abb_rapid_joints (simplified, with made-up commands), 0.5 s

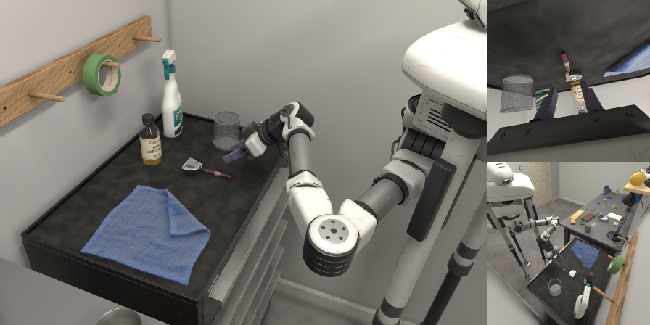R joints -105 82 85 142 136 82 110, 627 258 88, 62 40 -67, -55 84 -1, 44. Torso joints 619. Camera -157 828 754, 64 -50 -58, -59 -81 5
MoveAbsJ [-104.9,81.5,85.2,142.1,135.9,81.6,110.4], v10, fine, tool0;
g_MoveTo 44.5;
Set_torso [618.8];

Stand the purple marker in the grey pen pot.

MoveAbsJ [-106.1,78.4,93.6,141.1,144.2,78.2,109.8], v100, fine, tool0;
